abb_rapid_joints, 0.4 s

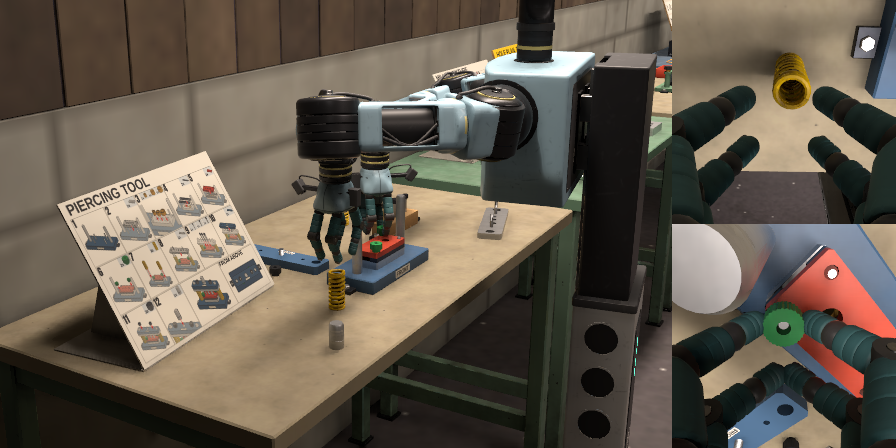R joints 74 40 -89 117 -105 87 131, 387 -102 82, 0 0 -100, -59 81 0, 19, tips 18 -17 130, 19 17 131, -19 6 127, -19 -6 127. L joints 99 52 -109 127 -92 77 -25, 366 158 119, -1 0 -100, -16 -99 0, 33, tips 19 25 131, 19 -25 131, -19 -25 131, -19 25 131. Torso joints 739. Base. Camera -237 1608 665, 37 -88 -30, -92 -38 -1
T_ROB_R: MoveAbsJ [74.1,40.3,-89.0,116.9,-105.0,87.2,130.8], vmax, fine, tool0;
T_ROB_R: g_MoveTo 18.5;
T_ROB_R: Set_thumb [18.3,-17.4,130.2];
T_ROB_R: Set_index [18.6,17.3,130.6];
T_ROB_R: Set_middle [-18.6,6.0,126.9];
T_ROB_R: Set_ring [-18.6,-6.0,126.9];
T_ROB_L: MoveAbsJ [99.0,52.1,-108.8,127.3,-92.3,77.5,-24.7], vmax, fine, tool0;
T_ROB_L: g_MoveTo 33.3;
T_ROB_L: Set_thumb [18.5,24.7,130.7];
T_ROB_L: Set_index [18.6,-24.8,130.7];
T_ROB_L: Set_middle [-18.6,-24.6,130.9];
T_ROB_L: Set_ring [-18.6,24.6,130.9];
Set_torso [739.3];
Set_base [0.0,0.0,0.0];

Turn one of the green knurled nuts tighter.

T_ROB_R: MoveAbsJ [72.7,41.4,-87.2,116.9,-105.5,88.0,151.4], vmax, fine, tool0;
T_ROB_R: g_MoveTo 3.8;
T_ROB_R: Set_thumb [18.3,-9.9,128.2];
T_ROB_R: Set_index [18.6,5.3,126.4];
T_ROB_R: Set_middle [-18.6,5.1,126.9];
T_ROB_R: Set_ring [-18.6,-5.6,127.1];
T_ROB_L: g_MoveTo 33.6;
T_ROB_L: Set_thumb [18.5,24.8,130.7];
T_ROB_L: Set_index [18.6,-24.9,130.7];
T_ROB_L: Set_middle [-18.6,-24.2,131.0];
T_ROB_L: Set_ring [-18.6,24.8,130.9];
Set_base [0.1,0.1,0.0];
